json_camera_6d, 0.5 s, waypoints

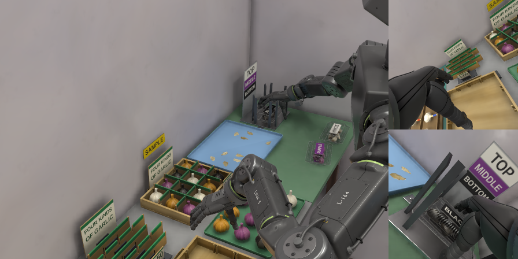R 314 -71 2048, -24 76 60, -88 -44 20, 81, tips 12 -24 96, 17 91 103, 3 94 103, -11 94 100, -23 90 84. L 52 232 1231, 3 86 51, 98 9 -20, 81, tips 13 10 103, 18 -89 104, 3 -90 105, -11 -90 102, -24 -88 86. Base. Camera 1033, -3 -86 -52
{"right": {"position": [0.314, -0.071, 2.048], "rotation": [-0.414, 0.478, -0.775, -0.877, -0.438, 0.198], "gripper": 0.081, "thumb": [0.012, -0.024, 0.096], "index": [0.017, 0.091, 0.103], "middle": [0.003, 0.094, 0.103], "ring": [-0.011, 0.094, 0.100], "little": [-0.023, 0.090, 0.084]}, "left": {"position": [0.052, 0.232, 1.231], "rotation": [0.215, -0.508, 0.834, 0.976, 0.087, -0.199], "gripper": 0.081, "thumb": [0.013, 0.010, 0.103], "index": [0.018, -0.089, 0.104], "middle": [0.003, -0.090, 0.105], "ring": [-0.011, -0.090, 0.102], "little": [-0.024, -0.088, 0.086]}, "base": [0.000, 0.000, 0.000]}

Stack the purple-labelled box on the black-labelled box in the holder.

{"right": {"position": [0.312, -0.169, 1.989], "rotation": [-0.413, 0.478, -0.775, -0.877, -0.438, 0.197], "gripper": 0.081, "thumb": [0.013, -0.015, 0.100], "index": [0.018, 0.094, 0.102], "middle": [0.003, 0.095, 0.103], "ring": [-0.011, 0.095, 0.099], "little": [-0.024, 0.093, 0.082]}, "left": {"position": [0.053, 0.232, 1.230], "rotation": [0.215, -0.509, 0.834, 0.976, 0.088, -0.199], "gripper": 0.081, "thumb": [0.013, 0.010, 0.103], "index": [0.018, -0.089, 0.104], "middle": [0.003, -0.090, 0.105], "ring": [-0.011, -0.090, 0.102], "little": [-0.024, -0.088, 0.086]}, "base": [0.000, 0.000, 0.000]}
